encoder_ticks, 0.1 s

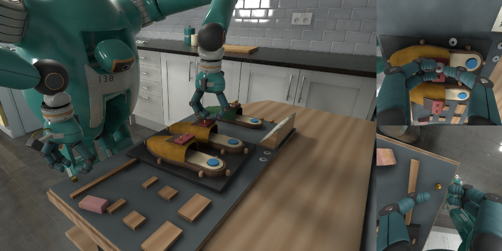R joints 78 83 -94 141 -108 65 59, 263 -261 840, -4 1 -100, -95 -31 3, 30, tips 0 -24 129, 12 23 130, -12 23 130. L joints 110 45 -107 102 -78 63 74, 439 94 899, -1 3 -100, 100 4 -1, 11, tips 0 16 130, 12 -13 131, -12 -11 130. Torso joints 477. Base. Camera 778 -489 1192, -53 73 -43, 81 58 0
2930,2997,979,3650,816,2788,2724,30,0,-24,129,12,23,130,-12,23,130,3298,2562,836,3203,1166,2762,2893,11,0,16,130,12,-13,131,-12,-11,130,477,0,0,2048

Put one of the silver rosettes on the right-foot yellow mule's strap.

2930,2997,979,3650,816,2788,2724,30,0,-23,129,12,23,130,-12,23,130,3293,2559,834,3202,1161,2758,2895,0,0,12,128,12,-10,129,-12,-10,129,477,0,0,2048
